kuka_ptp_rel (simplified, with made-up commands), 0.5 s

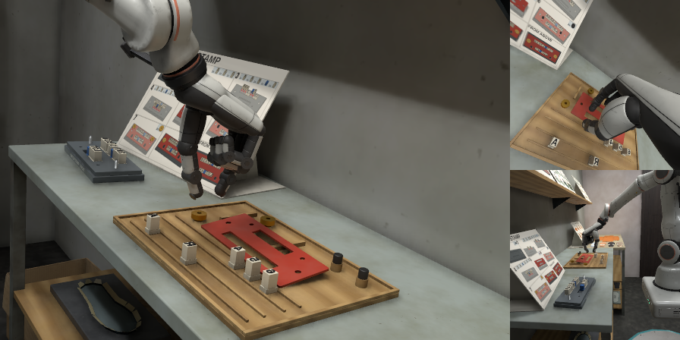R joints 44 2 114 25 48 -79, 507 -285 98, -1 0 -100, 100 -2 -1, 8, tips 30 44 177, 30 90 178, 7 58 91, -14 53 83, -30 53 77. Torso joints 365. Base. Camera 15 -1037 388, 58 76 -27, 81 -58 12

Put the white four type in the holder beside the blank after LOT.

PTP_REL {A1 10.16, A2 12.49, A3 -12.49, A4 1.74, A5 7.39, A6 -14.00}
